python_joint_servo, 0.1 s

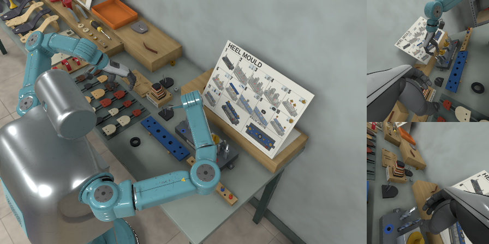R joints 105 32 -79 94 72 -64 26, 623 -68 138, 7 3 -100, 79 61 7, 23, tips 15 28 124, 24 66 125, 6 65 125. L joints 123 59 -75 132 91 -80 47, 441 165 223, 0 0 -100, -87 50 0, 44, tips 15 -17 124, 24 -76 125, 7 -76 125. Torso joints 173. Base. Camera 2 -719 1176, 41 48 -78, 75 -66 -1
right.servo_j([1.829, 0.559, -1.384, 1.637, 1.263, -1.111, 0.459])
right.gripper.move(0.023)
right.move_thumb(0.015, 0.028, 0.124)
right.move_index(0.024, 0.066, 0.125)
right.move_middle(0.006, 0.065, 0.125)
left.servo_j([2.141, 1.030, -1.308, 2.308, 1.588, -1.395, 0.822])
left.gripper.move(0.044)
left.move_thumb(0.015, -0.017, 0.124)
left.move_index(0.024, -0.076, 0.125)
left.move_middle(0.007, -0.076, 0.125)
torso.move(0.173)
base.move(0.000, 0.000, 0.000)

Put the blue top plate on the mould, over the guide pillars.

right.servo_j([1.868, 0.545, -1.395, 1.759, 1.174, -1.233, 0.736])
right.move_index(0.023, 0.066, 0.125)
left.move_thumb(0.015, -0.017, 0.125)
